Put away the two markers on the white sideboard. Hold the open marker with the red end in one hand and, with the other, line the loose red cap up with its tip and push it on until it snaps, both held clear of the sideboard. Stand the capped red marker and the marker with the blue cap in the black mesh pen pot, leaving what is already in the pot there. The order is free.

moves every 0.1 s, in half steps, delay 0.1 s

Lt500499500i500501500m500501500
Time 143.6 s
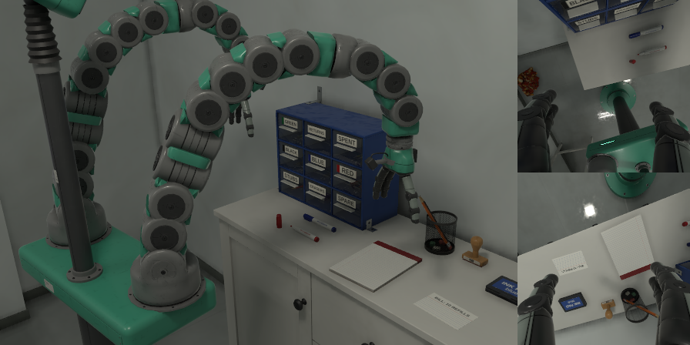C522 R575651558500600500465500594126t500425646i512574647m488574647e517557550 L481632667500600500535500406126t500575645i512426647m488426647e424546643

R496502507500502500500t500506500i500494500m500494500 L500502500t500494500i500506500m500506500
R489506515500506500500t500512500i500489500m500489500 L498506499500502500500t500488500i500512500m500512500
R480510530503514499500i500489500m500489500 L498512496500504500500t500488500i500512500m500512500
R473514547503520499500t500510499i500490499m500490499 L497518494500506500500t500490500i500511500m500511500
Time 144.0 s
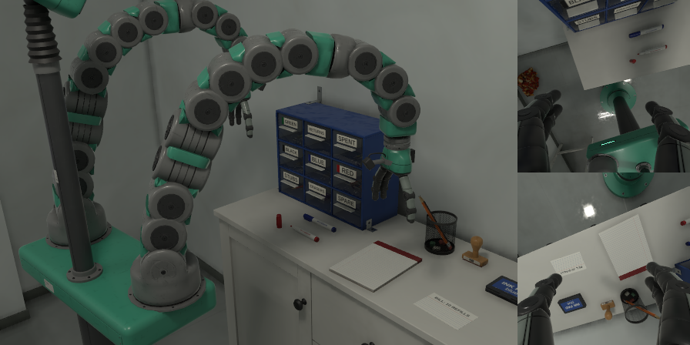C522 R572652561500600501470499595112t500435646i512564647m488564647e515556552 L481633667500600500534500406111t500565646i512437647m488437647e424547643

R465520560503524499500t500507500i500489500m500489500 L497522494500506500500t500493500i500511500m500511500
R460524565503526499500t500506500i500489500m500489500 L494526494500506500500t500495500i500511500m500511500
R456522567504528500500t500505500i500488500m500488500 L492526493500506500500t500495500i500511500m500511500
R459520566505528499500t500506500i500489500m500489500 L492526493500508500500t500494500i500511500m500511500
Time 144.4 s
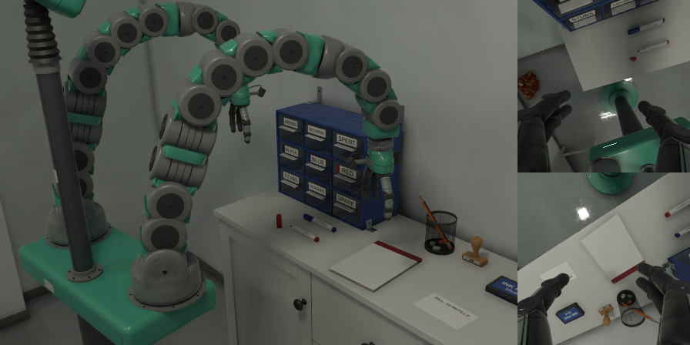C522 R565657574501600502488498599092t500443646i512551647m488551647e510556561 L480638665500600500529500404091t500557646i512449647m488449647e424548642

R458522568504528500500t500507500i500489500m500489500 L496524495500508500500t500493500i500511500m500511500
R456522567504528500500t500508500i500488500m500488500 L497524494500506500500t500492500i500511500m500511500
R460520569505528499500t500509500i500488500m500488500 L495526493500506500500t500491500i500512500m500512500
R459522566505528499500t500509500i500488500m500488500 L493526492500508500500t500491500i500512500m500512500
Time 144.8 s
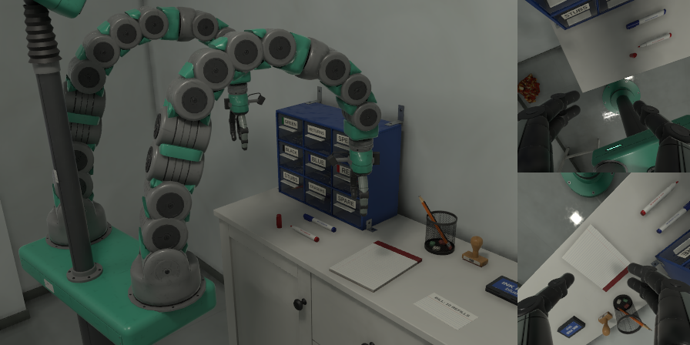C522 R556661589503600505508495600070t500451646i512538647m488538647e503557570 L479643664500600500525500403070t500549646i512462647m488462647e425550642

R456524567504528500500t500509500i500488500m500488500 L492526493500508500500t500491500i500512500m500512500
R458522568504528500500t500508500i500488500m500488500e463512559 L494524494501508498500t500492500i500505500m500505500
R461520567503528499500t500511500i500494500m500494500e461512558 L497524494501506498500t500489500i500505500m500505500
R459522566503528499500t500512500i500495500m500495500e462512554 L495524493500506500500t500488500
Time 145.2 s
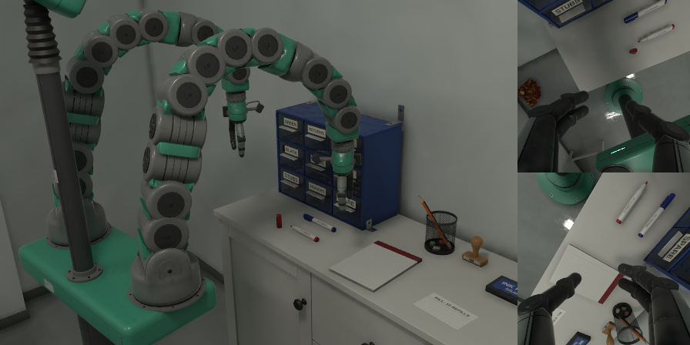C522 R547666603505600506528493596047t500462646i512525647m488525647e495559582 L478649663500600501519501402050t500538646i512471647m488471647e424551641

R456522567504528500500t500512500e462514550 L493526492499508502500t500499499
R456522567504528500500t500503499i500496499m500496499 L492526493500508500500t500492498i500508498m500508498
R458522568505528499500t500511497i500490497m500490497 L494526494498506499500t500496500i500501500m500501500
R458522568505528499500t500504500i500499500m500499500 L497524494498506499500t500492499i500504499m500504499
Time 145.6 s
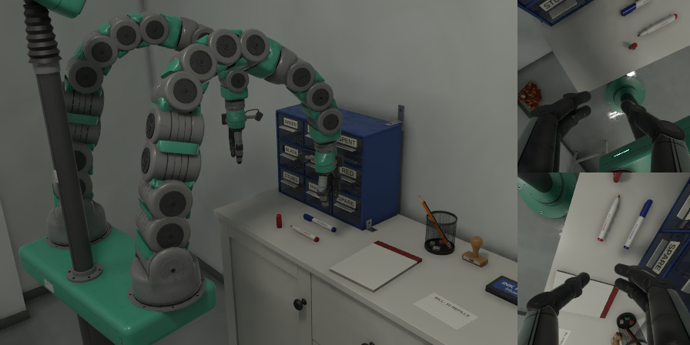C522 R538671617507599508547490588032t500472645i512521646m488521646e487563594 L476654661500600500514500401036t500530645i512477646m488477646e425553642

R459522566505528499500t500509498i500496499m500496499 L497524494500508500500t500486497i500508498m500508498
R458522568504528500500t500499501i500505501m500505501 L494524494500508500500t500499500i500498500m500498500
R459522566504528500500t500499501 L494520494i500496501m500496501
R461524567504526500500i500504501m500504501 L498514496500502500500
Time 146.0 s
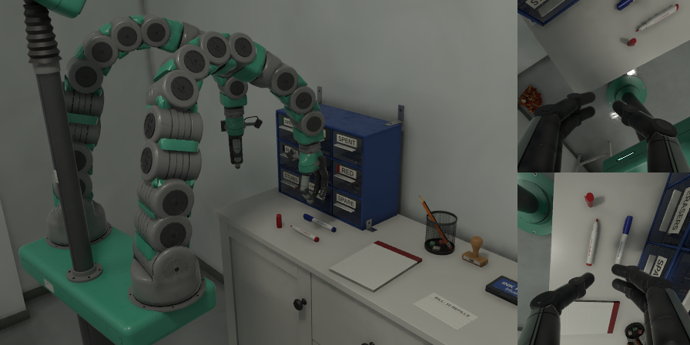C522 R530676631509599509564488576027t500477645i512521646m488521646e478567604 L475659660500600500510500400030t500524645i512477646m488477646e426555642

R468530562503522499500 L498506499501502498500
R480538558503518499500 L500502500
R494548550503514499500 L500500500
R503556546503510499500
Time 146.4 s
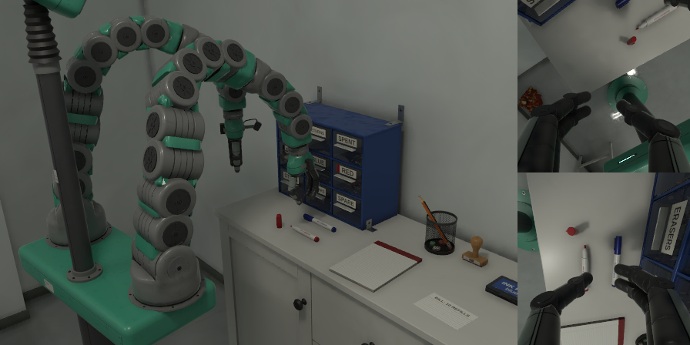C522 R525684643511599508574487566030t500476646i512523647m488523647e475574615 L475660660500600500509500400035t500527645i512474647m488474647e425555641

R509558540503506499500
R511560537503504499500e519546534
R510550527
R508534518503502499500
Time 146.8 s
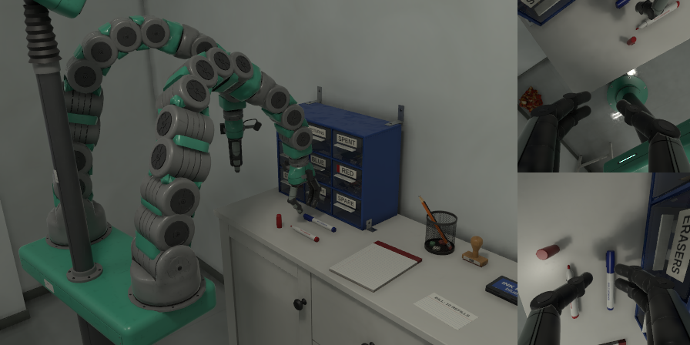C522 R527695651511599509576486563030t500476646i512523647m488523647e478583622 L475660660500600500509500400035t500527645i512474647m488474647e425555641

R505518512
R501508505
hold
hold
